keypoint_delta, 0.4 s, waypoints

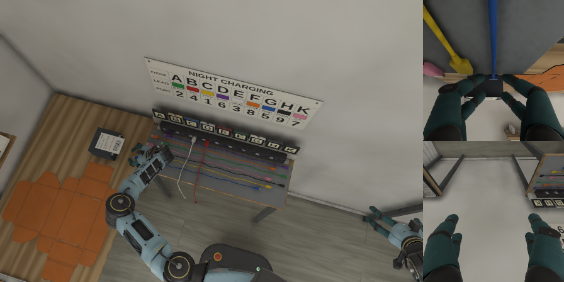R 552 998 93, 16 82 55, -96 0 28, 112, tips 19 -66 131, 19 66 131, -19 66 131, -19 -66 131. L -346 1359 406, -68 71 18, -25 0 -97, 27, tips 19 22 131, 19 -22 131, -19 -22 131, -19 21 131. Base. Camera 2227, 0 94 33, 100 0 0

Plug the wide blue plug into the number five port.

R500500500500500499500500499t500500500i500500500m500500500r500500500 L501501500500499508496499492t500495500i500504500m500505500r500496500 B500500500
